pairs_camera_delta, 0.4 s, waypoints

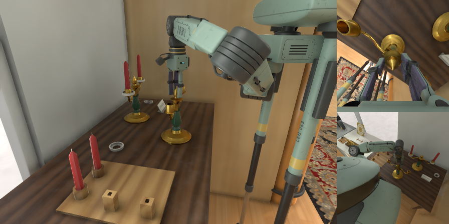R 34 -83 802, 0 92 38, -42 -34 84, 41. Base. Camera 440, 0 -92 -38

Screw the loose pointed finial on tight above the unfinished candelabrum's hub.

position x=+0 y=+0 z=+0 rotation rx=-0.3 ry=-46.6 rz=-19.2 grip=+23 | base forward=+0 left=+0 turn_left=+0.0
